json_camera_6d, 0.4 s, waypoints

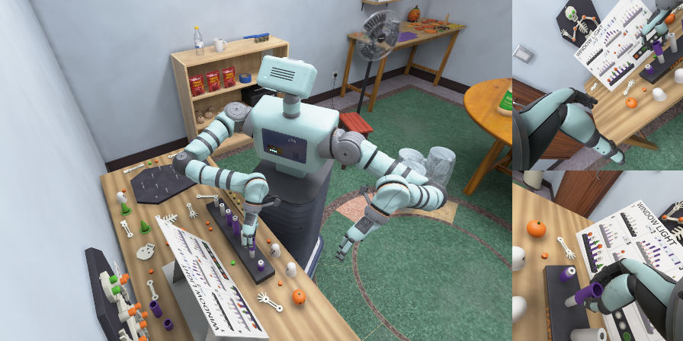R -16 249 1000, 3 76 65, -35 61 -71, 21, tips 13 22 105, 20 56 106, 6 56 106. L 274 222 821, 2 76 65, 80 -40 45, 81, tips 13 10 103, 18 -89 104, 3 -90 105. Base. Camera 957, -2 -76 -65
{"right": {"position": [-0.016, 0.249, 1.000], "rotation": [0.935, 0.204, -0.291, -0.354, 0.614, -0.706], "gripper": 0.021, "thumb": [0.013, 0.022, 0.105], "index": [0.020, 0.056, 0.106], "middle": [0.006, 0.056, 0.106]}, "left": {"position": [0.274, 0.222, 0.821], "rotation": [-0.601, -0.512, 0.614, 0.799, -0.401, 0.448], "gripper": 0.081, "thumb": [0.013, 0.010, 0.103], "index": [0.018, -0.089, 0.104], "middle": [0.003, -0.090, 0.105]}, "base": [0.000, 0.000, 0.000]}

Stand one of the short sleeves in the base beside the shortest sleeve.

{"right": {"position": [-0.016, 0.260, 1.009], "rotation": [0.935, 0.204, -0.291, -0.354, 0.614, -0.705], "gripper": 0.017, "thumb": [0.013, 0.025, 0.104], "index": [0.020, 0.054, 0.105], "middle": [0.006, 0.054, 0.105]}, "left": {"position": [0.274, 0.222, 0.821], "rotation": [-0.601, -0.511, 0.615, 0.799, -0.401, 0.448], "gripper": 0.081, "thumb": [0.013, 0.010, 0.103], "index": [0.018, -0.089, 0.104], "middle": [0.003, -0.090, 0.105]}, "base": [0.000, 0.000, 0.000]}
